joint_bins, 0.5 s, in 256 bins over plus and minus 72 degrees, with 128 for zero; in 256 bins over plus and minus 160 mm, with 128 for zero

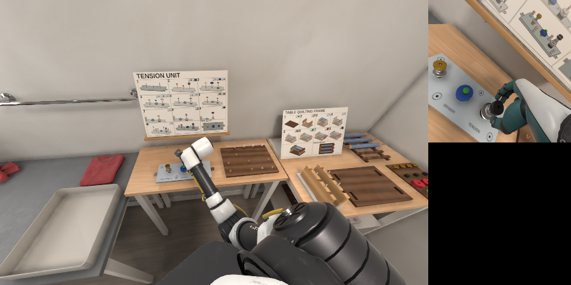R joints 18 4 100 -10 -83 22, 520 -295 886, -1 0 -100, 91 -41 0, 36, tips 15 22 124, 24 72 126, 6 72 125, -10 40 66, -21 39 60. Torso joints 375. Base. Head -37 41. Camera 69 -53 1483, 59 -45 -67, -60 -80 1

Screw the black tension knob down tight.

132 158 124 212 126 49 94 128 128 128 128 128 128 128 128 128 128 128 128 128 128 128 128 128 128 128 128 128
